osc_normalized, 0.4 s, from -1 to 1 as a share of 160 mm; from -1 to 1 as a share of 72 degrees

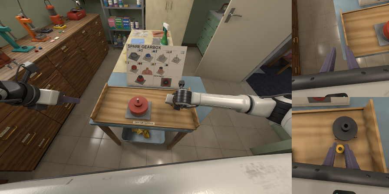R 484 -232 27, 43 -20 -88, -41 -91 0, 26. L 451 318 189, 49 -11 -87, -21 -98 0, 30. Base. Head -5 52. Camera 145 -7 573, 61 -6 -79, -9 -100 0

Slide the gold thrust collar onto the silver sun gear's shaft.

[0.000, 0.011, 0.268, 0.000, -0.001, 0.074, 1.00, 0.000, 0.000, 0.000, 0.000, 0.000, 0.000, 0.53, 0.000, 0.000, 0.000, 0.000, 0.000]
